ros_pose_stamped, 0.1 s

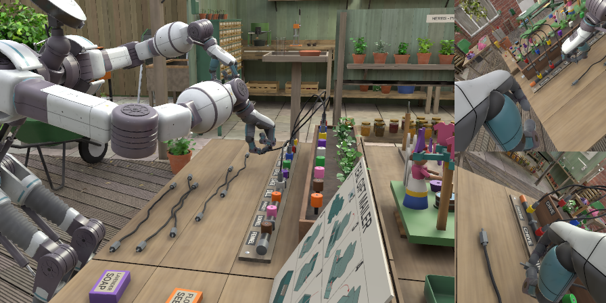R 812 178 43, 12 -12 -99, 70 72 0, 0, tips 25 44 133, 27 70 136, 9 55 79. L 606 483 234, -1 0 -100, -98 18 1, 10, tips 24 -37 133, 26 -79 135, 8 -55 93. Base. Camera 1030 -1326 499, -21 94 -28, 98 22 -1
right_pose: {position: {x: 0.8124, y: 0.1777, z: 0.0433}, orientation: {x: 0.374, y: 0.924, z: -0.031, w: 0.079}}
right_gripper: {position: 0.0000}
right_thumb: {thumb_x: 0.0247, thumb_y: 0.0437, thumb_z: 0.1326}
right_index: {index_x: 0.0273, index_y: 0.0704, index_z: 0.1356}
right_middle: {middle_x: 0.0089, middle_y: 0.0550, middle_z: 0.0788}
left_pose: {position: {x: 0.6058, y: 0.4830, z: 0.2343}, orientation: {x: 0.640, y: -0.768, z: -0.001, w: 0.005}}
left_gripper: {position: 0.0096}
left_thumb: {thumb_x: 0.0241, thumb_y: -0.0370, thumb_z: 0.1330}
left_index: {index_x: 0.0260, index_y: -0.0795, index_z: 0.1351}
left_middle: {middle_x: 0.0080, middle_y: -0.0546, middle_z: 0.0925}
base: {forward: 0.0000, left: 0.0000, turn_left: 0.000}

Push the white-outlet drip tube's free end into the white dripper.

right_pose: {position: {x: 0.8133, y: 0.1738, z: 0.0493}, orientation: {x: 0.374, y: 0.924, z: -0.032, w: 0.078}}
right_thumb: {thumb_x: 0.0288, thumb_y: 0.0701, thumb_z: 0.1160}
right_index: {index_x: 0.0335, index_y: 0.0448, index_z: 0.1173}
right_middle: {middle_x: 0.0089, middle_y: 0.0551, middle_z: 0.0786}
left_thumb: {thumb_x: 0.0241, thumb_y: -0.0371, thumb_z: 0.1330}
left_index: {index_x: 0.0260, index_y: -0.0790, index_z: 0.1349}
left_middle: {middle_x: 0.0080, middle_y: -0.0547, middle_z: 0.0928}
